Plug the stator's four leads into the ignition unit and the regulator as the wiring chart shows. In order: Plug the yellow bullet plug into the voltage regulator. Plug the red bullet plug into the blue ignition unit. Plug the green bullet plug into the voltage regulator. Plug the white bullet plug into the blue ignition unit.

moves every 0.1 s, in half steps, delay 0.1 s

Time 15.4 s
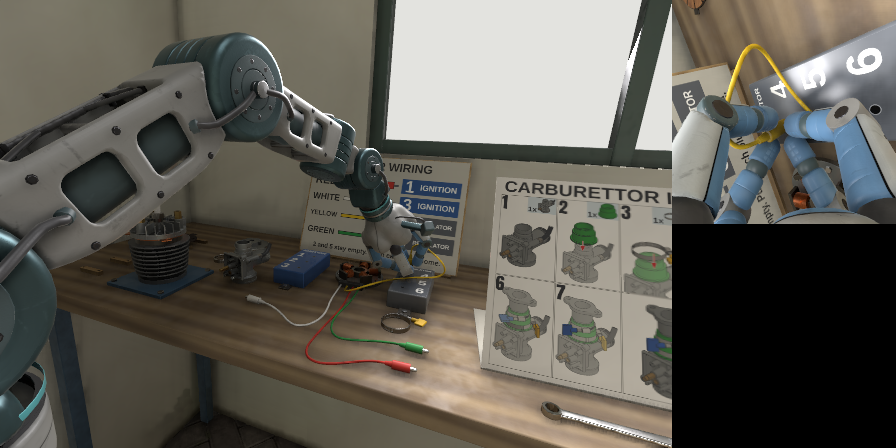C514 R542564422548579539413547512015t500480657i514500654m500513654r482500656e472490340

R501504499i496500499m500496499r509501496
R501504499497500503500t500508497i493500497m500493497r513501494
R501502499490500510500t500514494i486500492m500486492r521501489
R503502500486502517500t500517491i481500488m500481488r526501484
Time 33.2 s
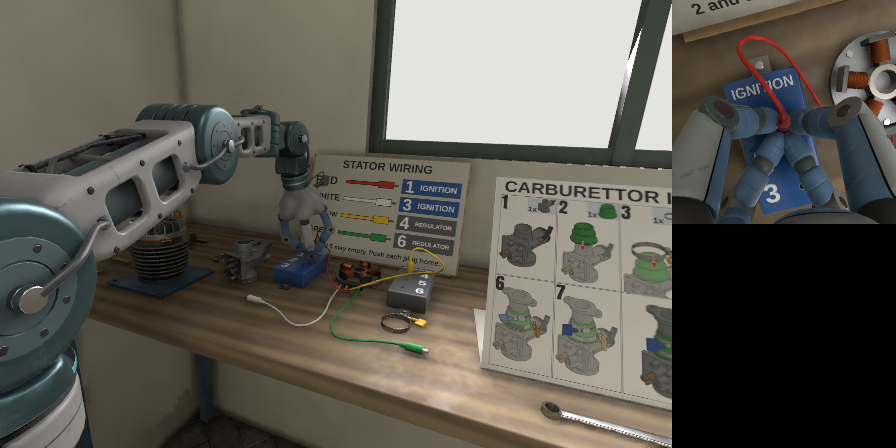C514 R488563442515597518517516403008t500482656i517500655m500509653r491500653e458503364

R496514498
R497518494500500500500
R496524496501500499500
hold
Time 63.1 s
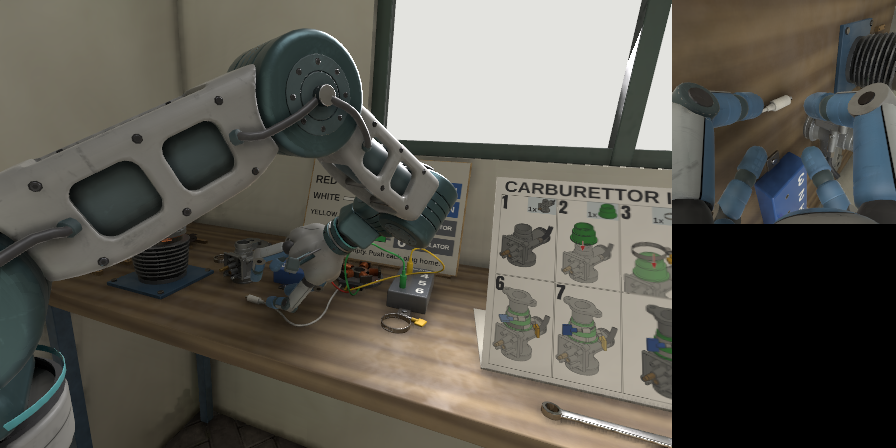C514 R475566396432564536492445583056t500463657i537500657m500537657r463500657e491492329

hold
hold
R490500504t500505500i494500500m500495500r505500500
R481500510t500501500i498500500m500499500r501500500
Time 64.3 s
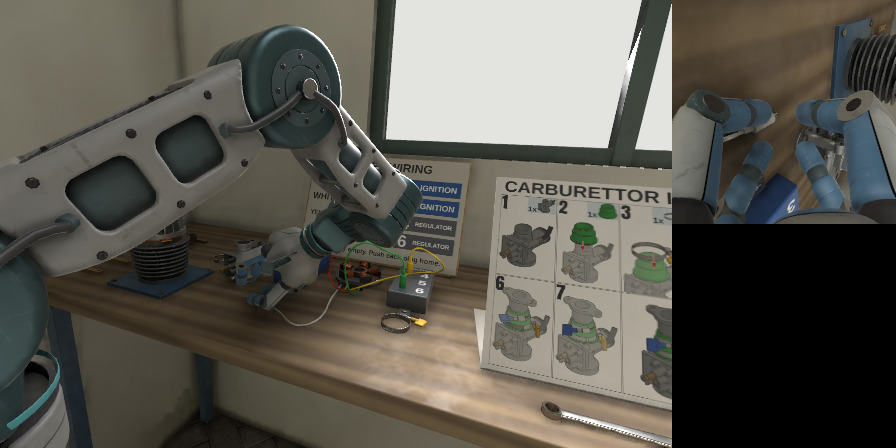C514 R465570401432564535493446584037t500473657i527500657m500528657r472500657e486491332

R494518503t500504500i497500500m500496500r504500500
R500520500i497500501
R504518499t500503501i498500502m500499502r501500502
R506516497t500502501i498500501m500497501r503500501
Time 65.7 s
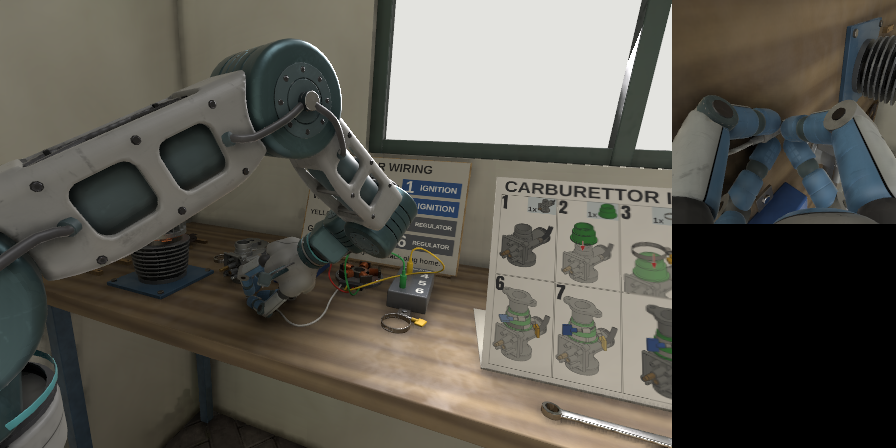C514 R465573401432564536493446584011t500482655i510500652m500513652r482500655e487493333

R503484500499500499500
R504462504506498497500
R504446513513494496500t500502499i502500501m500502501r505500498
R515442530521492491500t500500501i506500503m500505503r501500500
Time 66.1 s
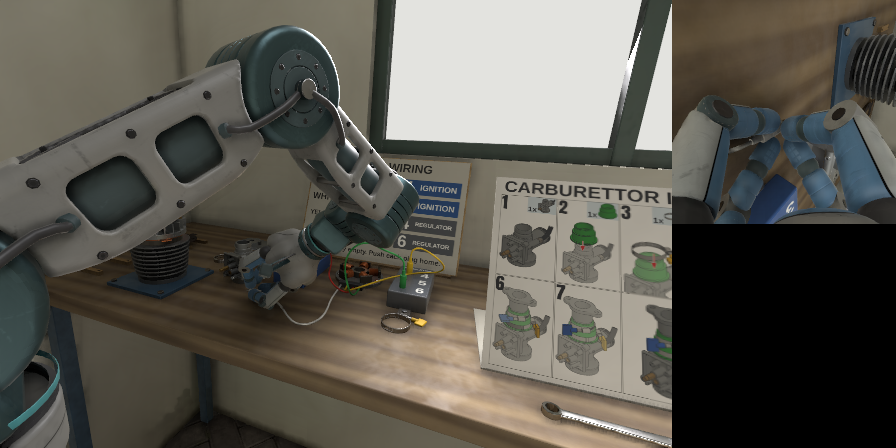C514 R466567402433564537490443581012t500482655i510500652m500513652r482500655e486489332

R526448547527488488500
R533468557529488486500r502500499
R534492562526490489500t500503499i499500500m500499500r505500498
R529508556519494493500t500504498i497500499m500497499r506500497
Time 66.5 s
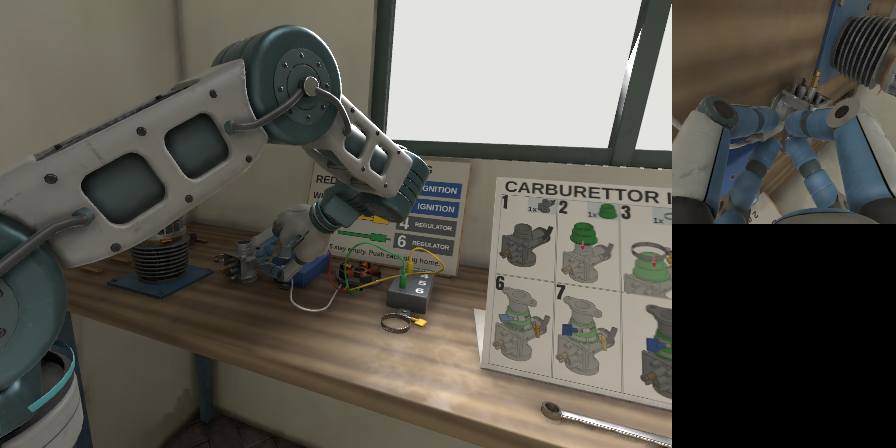C514 R472559414435562544478430568017t500481657i515500655m500517655r481500656e488492337

R523518544510498496500t500505498i495500498m500496498r508500497
R515522530t500505497i495500497m500495497r509500496
R508520517t500502499i501500500m500501500r504500498
R505518509i503500502r503500499
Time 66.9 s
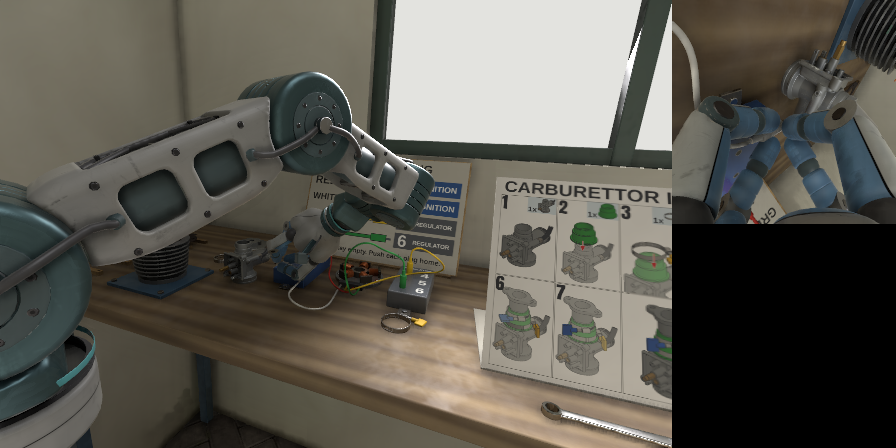C514 R475563420435561545476427564012t500482656i511500653m500513653r482500656e490497342

R503516503501500499500i503500502m500503502
R501514501
R501516501t500501500i500500499m500501500r503500499
Rt500500501i500500499m500499499r501500499
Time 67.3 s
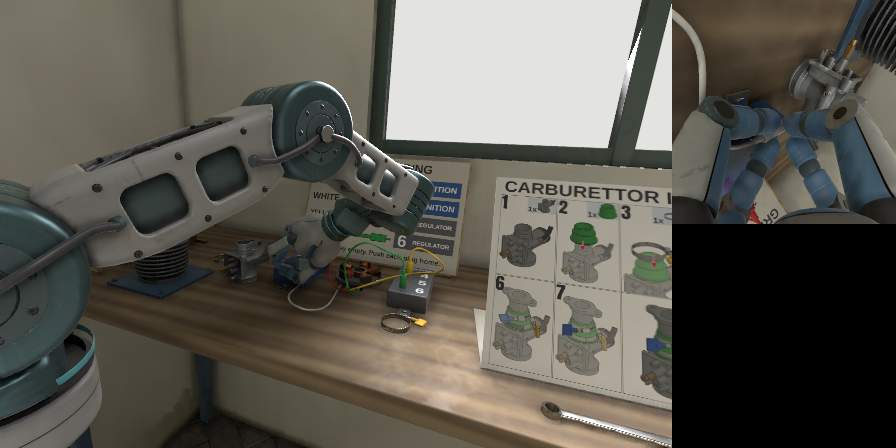C514 R476565421436561546475426563014t500483655i513500654m500516655r482500656e490499343

Rt500499500r499500500
Rt500499500
Rt500501502i503500504m500502504r496500502
Rt500497503
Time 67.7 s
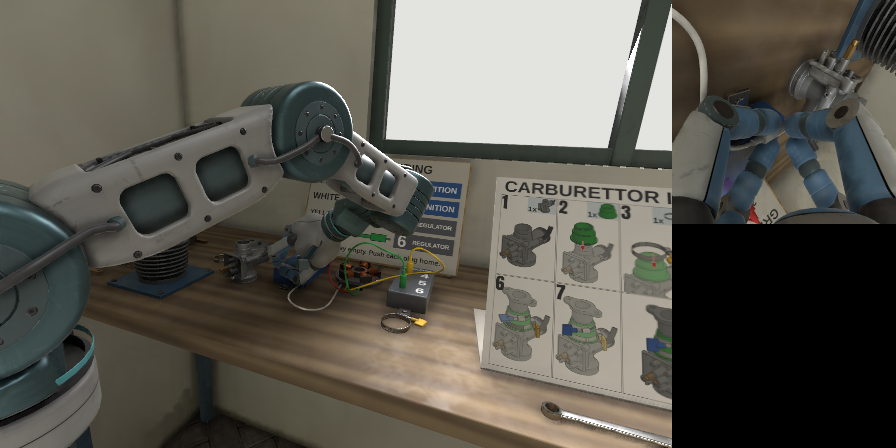C514 R476565421436561546475426563013t500483655i513500654m500515654r481500655e490499343

Rt500495502m500501503r496500502
Rt500503499i497500499m500497499r503500500
Rt500509496i491500495m500491495r508500497
Rt500512495i486500492m500487492r513500495
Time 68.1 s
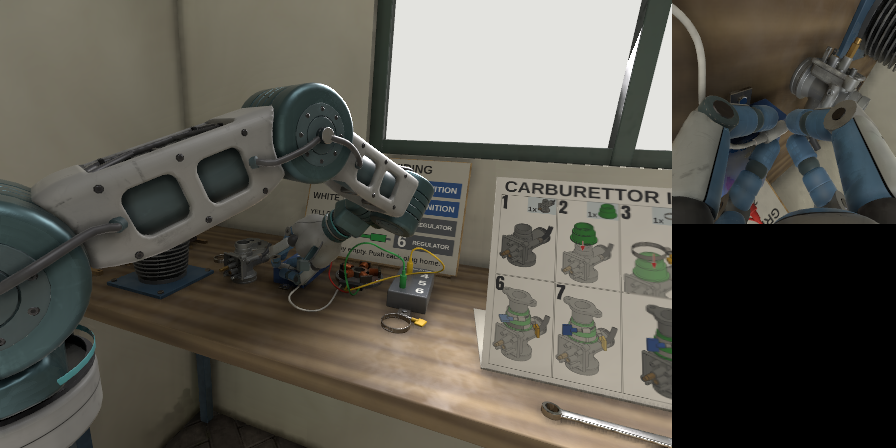C514 R476565422436561547475426563015t500480658i513500656m500514656r482500655e490499343

Ri489500494
Rm500492496
Ri493500496
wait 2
R497494497499500499500e499500496
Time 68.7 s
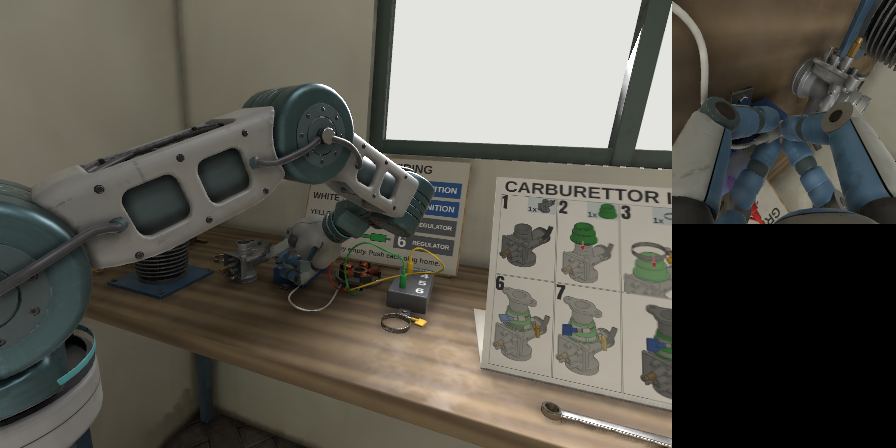C514 R476565422436561547475426563011t500481657i509500654m500511654r483500655e491499343

R496482498502498493500
R497474500512490475500
R497474500522482457500t500508497i498500499m500497499r507500497
R497474497528474443500t500507497i499500499m500499499r506500497
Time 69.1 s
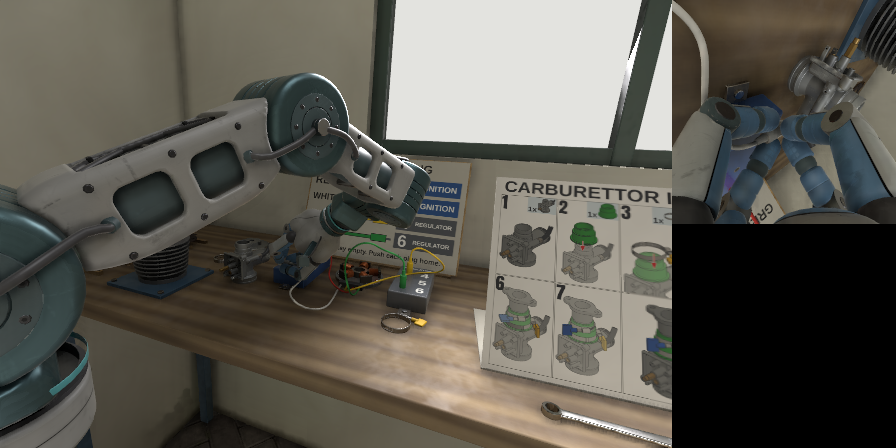C514 R476562422442566548463426557011t500481657i509500654m500511654r482500656e486493338

R497476497528470434500t500508497i497500499m500497499r508500497
R497478500525468431500t500509496i495500498m500495497r510500496
R496480501523466431500t500510496i493500497m500493497r512500495
R497480500520466428500t500511495i492500496m500492496r514500494
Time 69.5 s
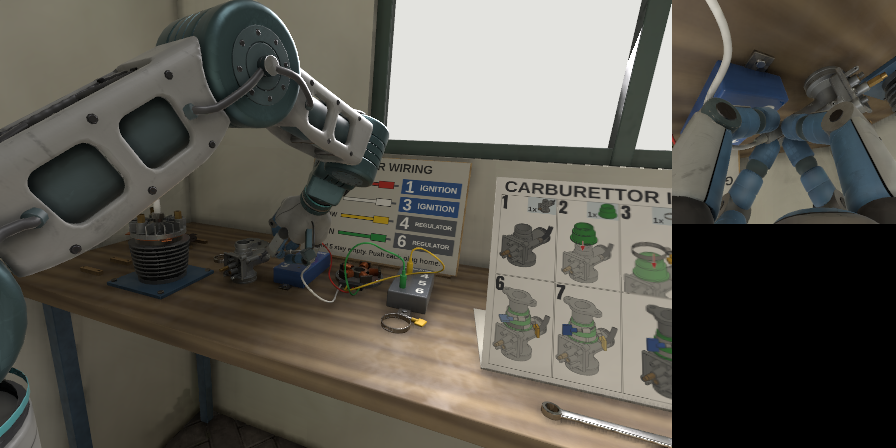C514 R476558422465578552422445529010t500482657i510500654m500511654r481500657e472483328

R497482500516464427500r514500493
R497482500511464428500m500492495
R500482503509464428500i492500496e433482473
R501484504504466429500
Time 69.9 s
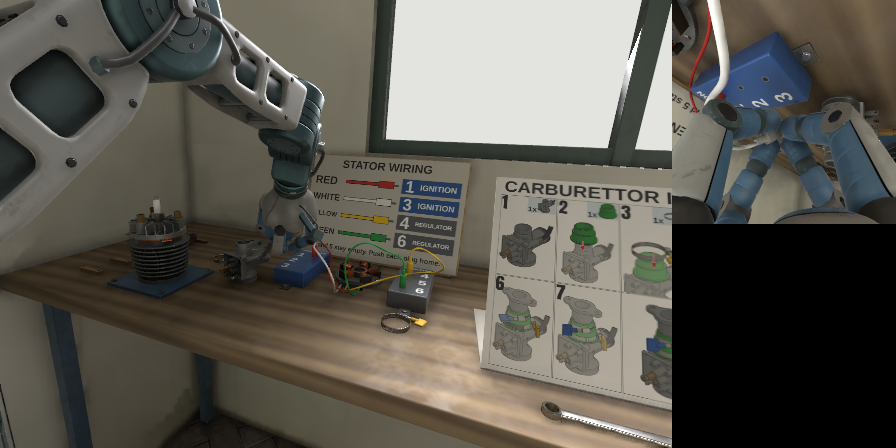C514 R476554422492583556400491500009t500483657i509500654m500511654r481500657e458477321

R503488506500468434500
R505498509498472443500
R508506509497478453500
R510514507498488469500
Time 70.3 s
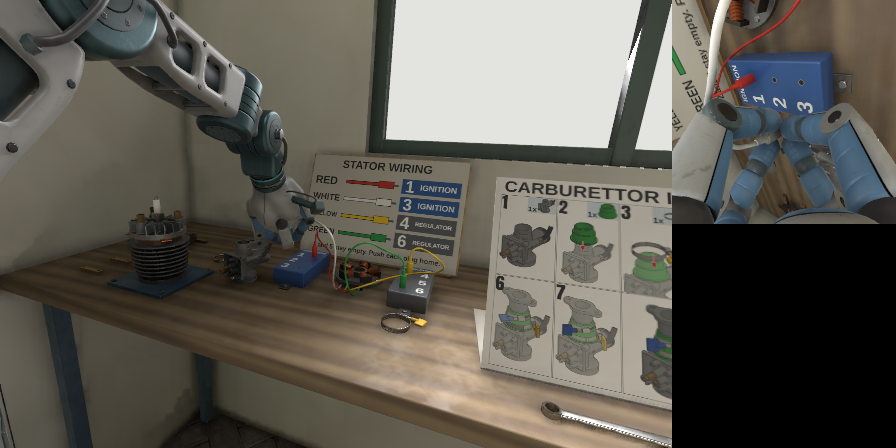C514 R478552423516580558409534478009t500483657i509500654m500511654r481500657e449475320

R508518509499494484500
Rt500509496i494500497m500494497r512500494
R501504501t500506498i499500500m500498500r508500497
Rt500505498i501500500m500500501r506500498
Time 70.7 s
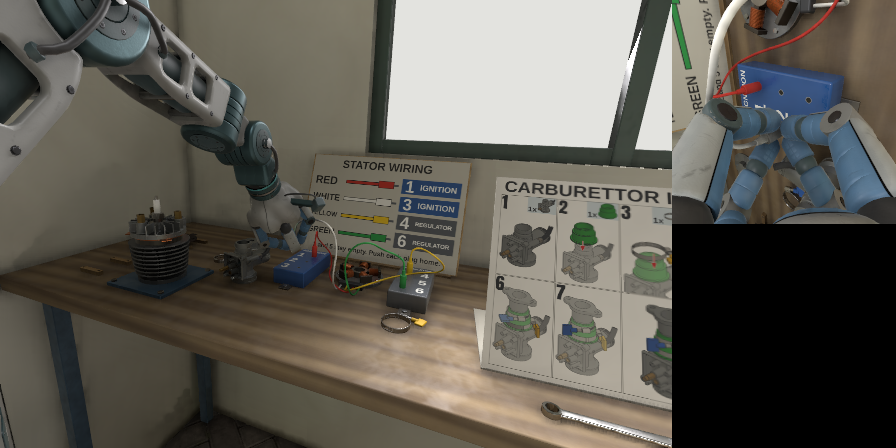C514 R479555424522579558414544474009t500483657i509500654m500511654r481500657e448476322

Rm500499500
Ri499500499
Ri499500500m500499499
R501502499500500497500r507500497
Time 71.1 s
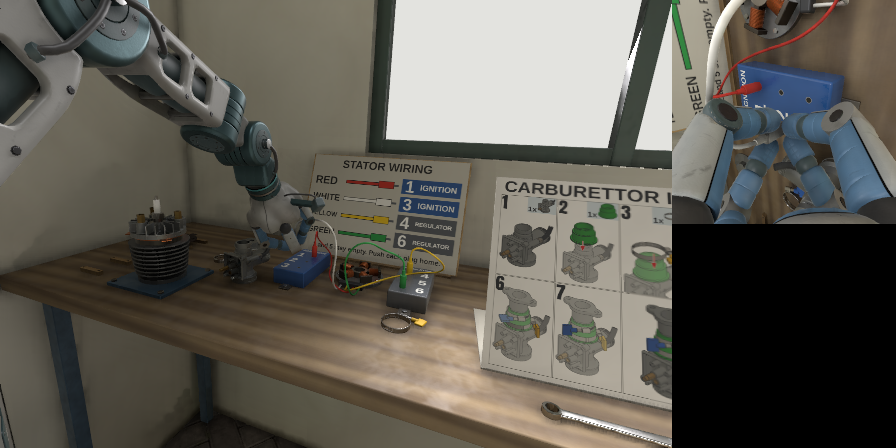C514 R479555424522579558414544474011t500483658i511500655m500512656r479500658e448476322

R510514496499500493500t500504498
R516526493499500490500
R514530495500500492500
R507528496
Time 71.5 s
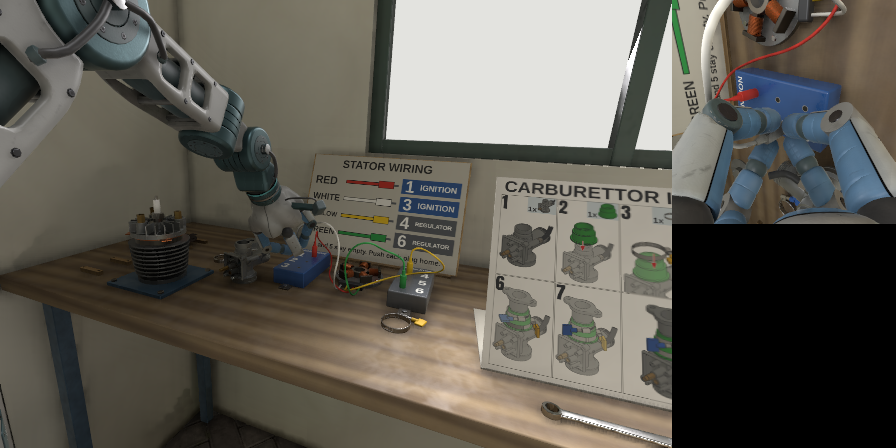C514 R482558423526578557416548474011t500483657i511500655m500513655r479500658e448478323

R503522497500500497500t500505498
R501516499
R500510500
R500508500
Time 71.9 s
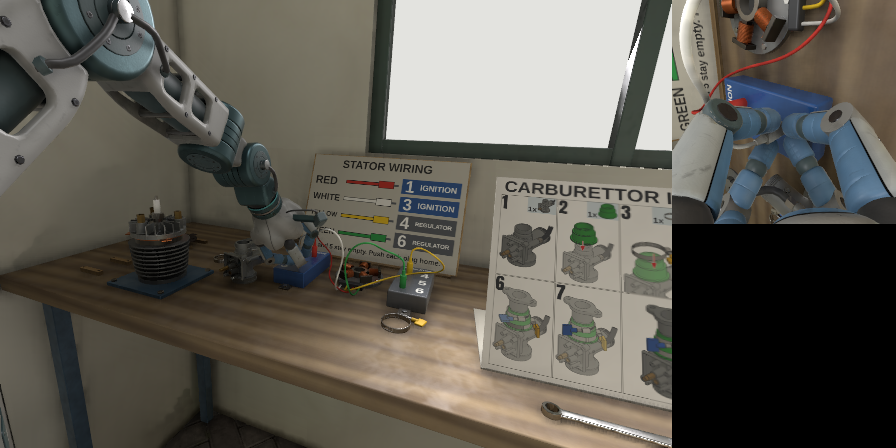C514 R482563423528577557417549474011t500483657i511500655m500513655r479500658e448479324

R500506500
R500506500
R500504500
R500506500
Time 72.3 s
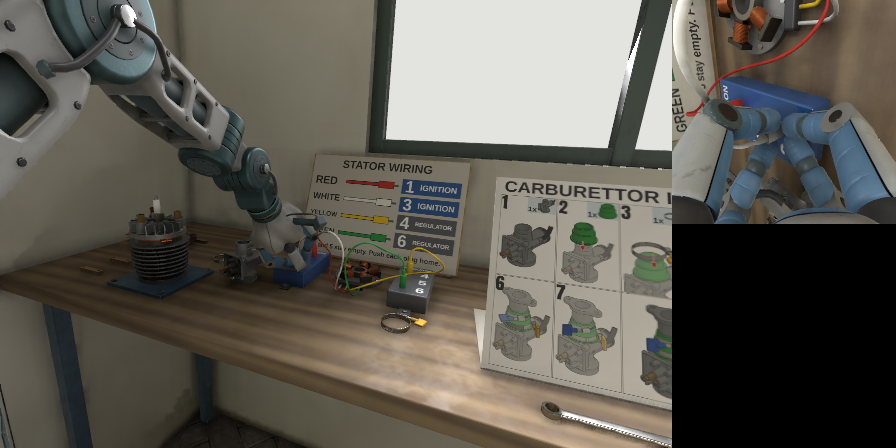C514 R482564423528577557417549474011t500483657i511500655m500513655r479500658e448479324

R500508500
R500510500
Ri497500498m500497498r509500496
Rt500506498i496500498m500495498r510500496
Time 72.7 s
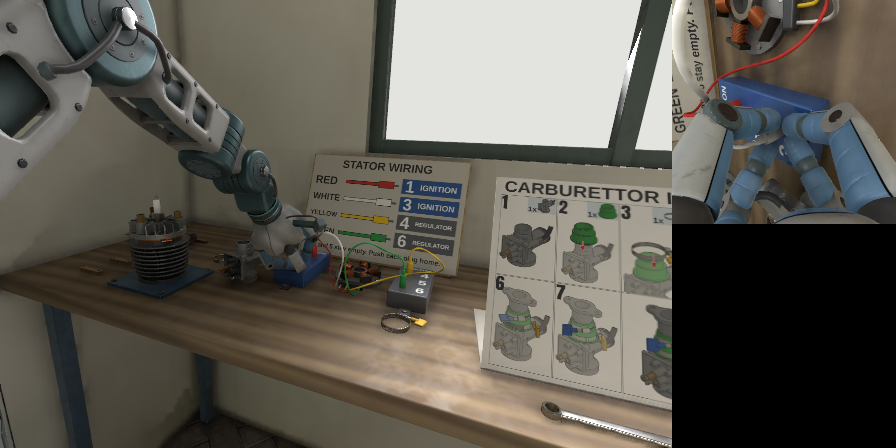C514 R482565423528577558417550474011t500483657i511500655m500513655r479500658e448480325

Rt500507497i494500497m500494497r512500495
Rt500509496i493500497m500493497r514500494
R500506500497500503500
R500504500486500505500t500508496r513500494
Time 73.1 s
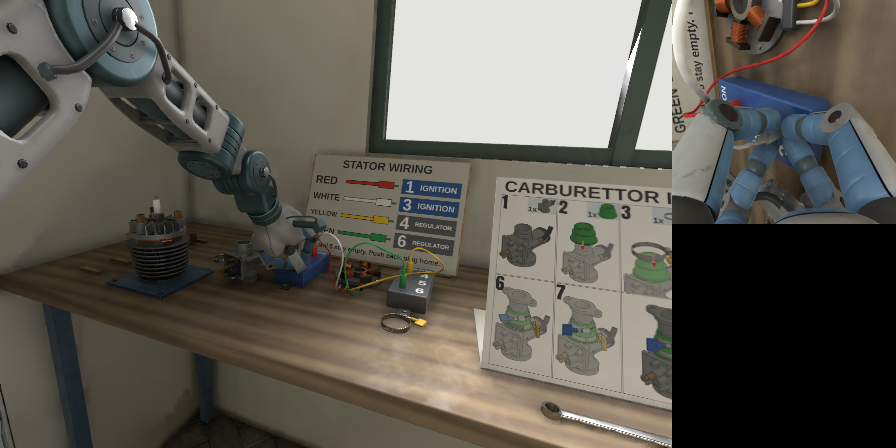C514 R482565423528577558417550474009t500483657i509500655m500511655r480500658e449480325

R500504500474500511500i495500497m500495497r512500494
R500502503467500512500t500507497i496500498m500496498r511500495
R501502501466500513500t500506497e520512544
R500502500464500515500t500507497
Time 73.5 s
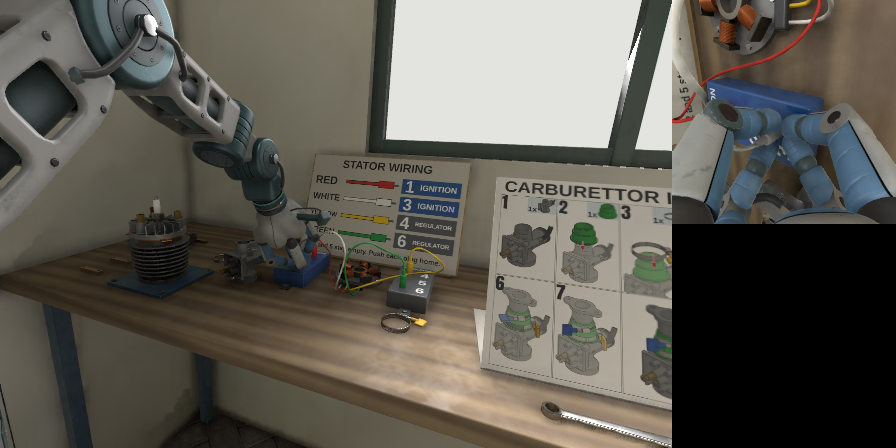C514 R482564423522587544414539466009t500483657i510500655m500511655r479500658e452480332

R500502500464500515500
R500502503466500513500m500495497r512500495
R501502501466500513500
R500502500466500513500
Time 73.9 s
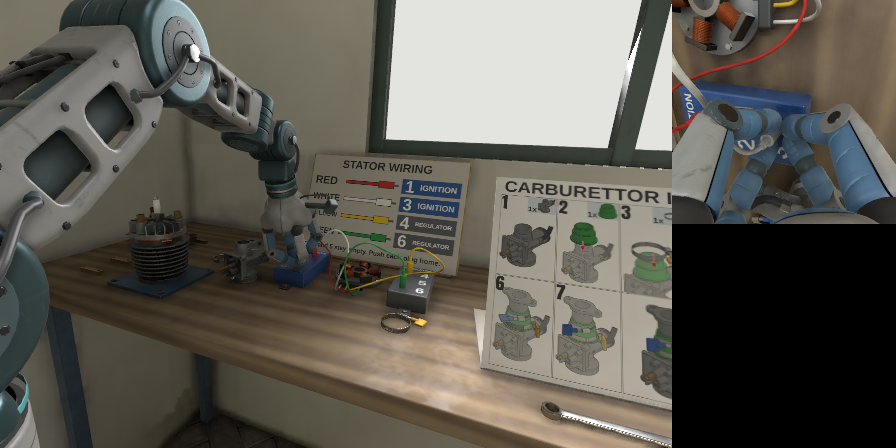C514 R482564423513597521411521459009t500484657i510500655m500511655r479500658e456484343

R500504500467500512500
R499508499
R499512499
R499518496500500500500t500505498i497500498m500496498r511500495
